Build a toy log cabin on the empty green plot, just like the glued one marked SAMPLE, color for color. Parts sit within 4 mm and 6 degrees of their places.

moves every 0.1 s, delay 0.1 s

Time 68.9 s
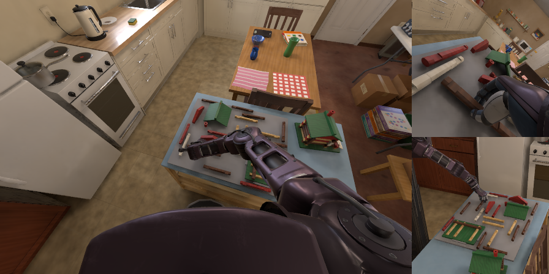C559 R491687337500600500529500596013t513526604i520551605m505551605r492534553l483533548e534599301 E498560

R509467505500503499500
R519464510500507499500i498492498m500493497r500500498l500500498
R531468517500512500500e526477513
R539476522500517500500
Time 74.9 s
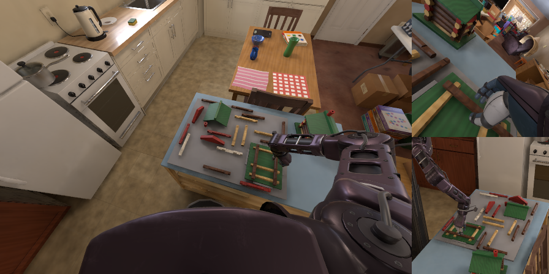C559 R593678318490599504596510473027t512520605i520559606m505559605r492533554l482532549e595580285 E498560

R468493520500482499500l500500501
R470498519500481499500
R472499518500481499500
R471499518500480499500
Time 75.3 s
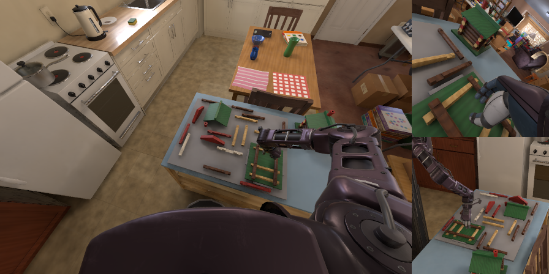C559 R581675326491600502600509497027t512520605i520559606m505559605r492533555l482532550e591580289 E498560

R471499518500480498500e484501514
R471499518500480498500e483500515
R471499518500480499500
R471499518501480499500
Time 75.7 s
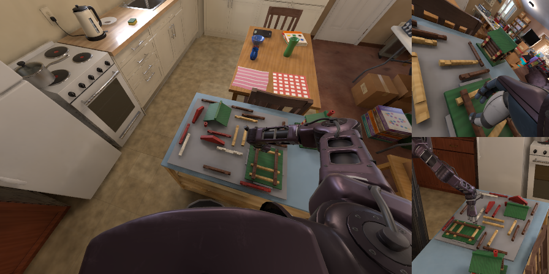C559 R570675333494600499596507526027t512520605i520559606m505559605r492533555l482532550e584581295 E498560

R472500518501480499500
R472500518501481499500
R471499518501481499500
R470499518501480499500e483499511
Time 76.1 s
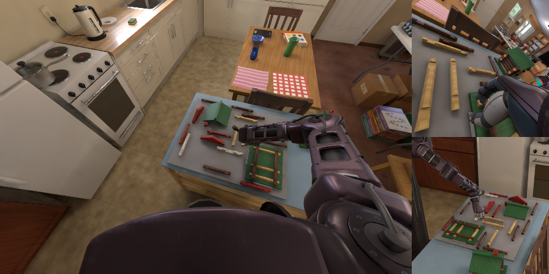C559 R558675341495600498586505552027t512520605i520559606m505559605r492533555l482532550e578582300 E498560

R471499518501480499500e482498511
R471499518501480499500
R471499517501480499500
R471499517501480499500
